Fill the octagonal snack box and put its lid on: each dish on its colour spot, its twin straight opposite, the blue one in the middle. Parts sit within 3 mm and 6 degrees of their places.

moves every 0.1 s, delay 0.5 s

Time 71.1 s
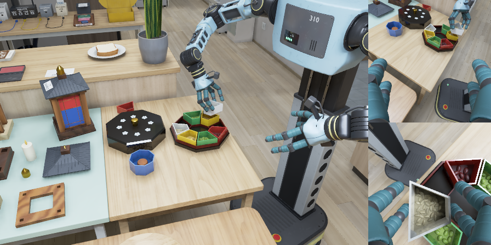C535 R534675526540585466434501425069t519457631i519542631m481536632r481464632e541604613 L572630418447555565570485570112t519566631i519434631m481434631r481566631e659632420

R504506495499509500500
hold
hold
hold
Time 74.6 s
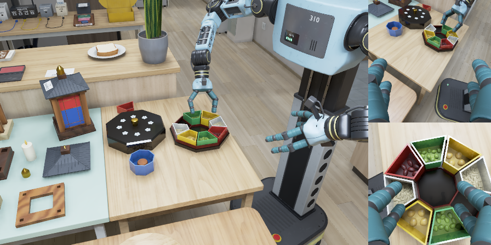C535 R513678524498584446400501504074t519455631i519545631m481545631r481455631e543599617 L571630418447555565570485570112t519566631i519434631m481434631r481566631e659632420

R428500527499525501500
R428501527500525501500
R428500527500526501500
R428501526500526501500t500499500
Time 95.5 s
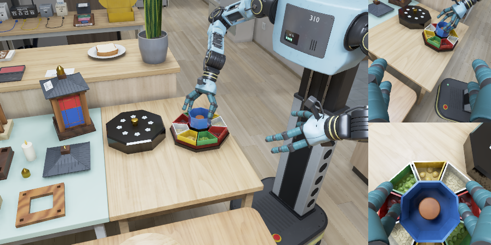C535 R516674512469579447414501551099t519442631i519558631m481550633r481450632e546611614 L572630418447555565570485570112t519566631i519434631m481434631r481566631e659632420

R501499500
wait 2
R501501499
R501505498500499500500
R501513498
R501519499
R502522500
R502520501
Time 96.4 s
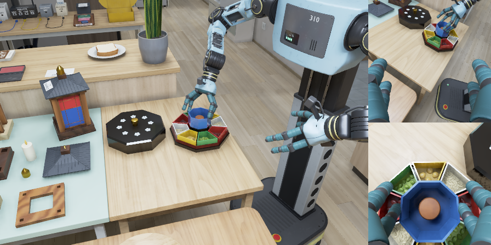C535 R516674511469579447414501551099t519442631i519558631m481550633r481450632e546611614 L572630418447555565570485570112t519566631i519434631m481434631r481566631e659632420

R501517501
R501513501
R501510501
R501507501
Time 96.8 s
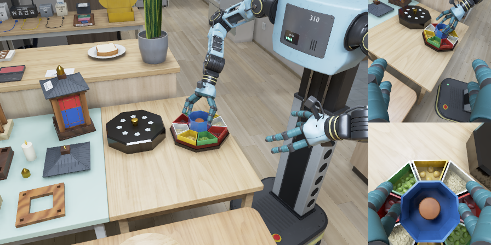C535 R516680511469579447414501551099t519442631i519558631m481550633r481450632e547615612 L572630418447555565570485570112t519566631i519434631m481434631r481566631e659632420

hold
hold
hold
hold
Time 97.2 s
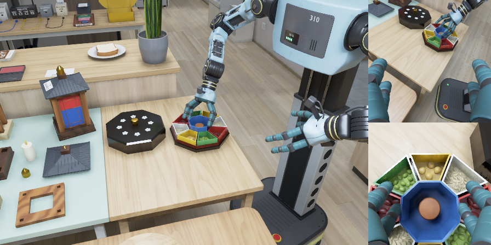C535 R516684511469579447414501551099t519442631i519558631m481550633r481450632e549617611 L572630418447555565570485570112t519566631i519434631m481434631r481566631e659632420

Rm500491501r500509501
R501498500m500499500r500499500
R501494500t500498500i500502500m500502500r500498500
R501489500m500503500r500497500
R501479501
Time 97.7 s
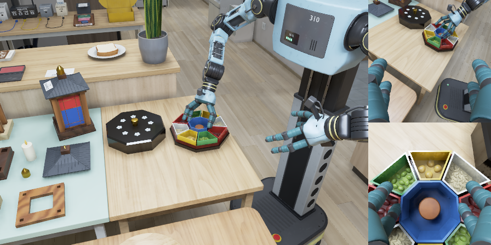C535 R516685511469579447414500551099t519442631i519558631m481550633r481449632e549618611 L572630418447555565570485570112t519566631i519434631m481434631r481566631e659632420

R501471501m500504500r500496500
R501467501i500501500m500505500r500495500
R500468501t500499500m500506499r500495499
R500478501r500496499
Rm500503499
hold
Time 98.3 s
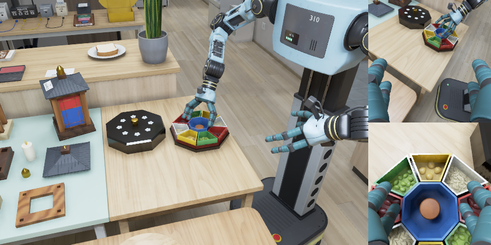C535 R516681511469579447414501551103t519440631i519559631m481553632r481446632e548615612 L572630418447555565570485570112t519566631i519434631m481434631r481566631e659632420

R501498500
hold
hold
R498495501500501500500t500512500i500489500m500489500r500511500
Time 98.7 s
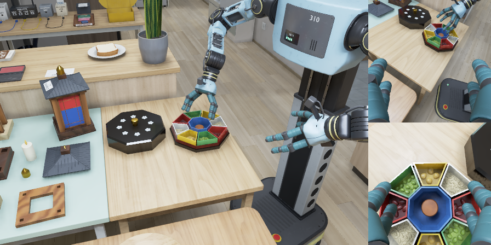C535 R516672511469579447414501551105t519439631i519560631m481559632r481441632e546611614 L572630418447555565570485570112t519566631i519434631m481434631r481566631e659632420

R492491501500502500500
R477488500500505500500t500511500i500489500m500489500r500511500
R462488500501508500500t500511499i500490499m500490499r500510499e490501491
R446491500501512500500t500511500i500489500m500490500r500511500
